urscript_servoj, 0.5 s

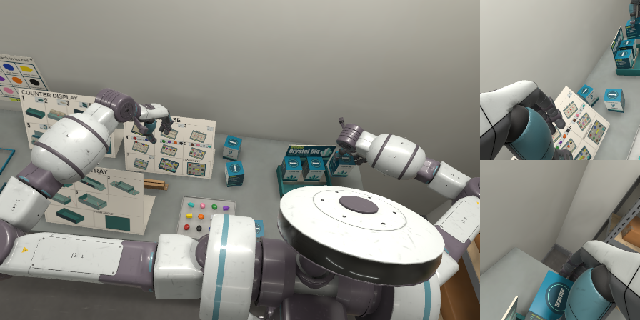R joints 88 55 -92 111 54 -99 143, 649 -315 212, 16 14 -98, 13 -98 -12, 72, tips 21 12 153, 30 104 154, 6 104 154. L joints 81 97 -65 119 100 -58 -9, 501 479 415, 0 0 -100, -87 50 0, 37, tips 22 -29 153, 30 -87 155, 6 -87 155. Torso joints 559. Base. Camera -183 210 1269, 58 -3 -81, 8 -99 9
servoj([1.5306, 0.9570, -1.6094, 1.9385, 0.9367, -1.7327, 2.5027]) # right
rq_move(101) # right
set_thumb([0.021, 0.012, 0.153]) # right
set_index([0.030, 0.104, 0.154]) # right
set_middle([0.006, 0.104, 0.154]) # right
servoj([1.4190, 1.6975, -1.1392, 2.0786, 1.7503, -1.0161, -0.1488]) # left
rq_move(175) # left
set_thumb([0.022, -0.029, 0.153]) # left
set_index([0.030, -0.087, 0.155]) # left
set_middle([0.006, -0.087, 0.155]) # left
set_torso([0.559])
set_base([0.000, 0.000, 0.0000])

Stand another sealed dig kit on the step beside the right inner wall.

servoj([1.5071, 0.9519, -1.6231, 1.9293, 0.9141, -1.7098, 2.5113]) # right
rq_move(132) # right
set_thumb([0.022, 0.022, 0.153]) # right
set_index([0.030, 0.097, 0.154]) # right
set_middle([0.006, 0.100, 0.154]) # right
servoj([1.4155, 1.6943, -1.1428, 2.0764, 1.7482, -1.0156, -0.1482]) # left
set_middle([0.006, -0.086, 0.155]) # left
set_torso([0.560])
set_base([0.000, 0.000, 0.0002])
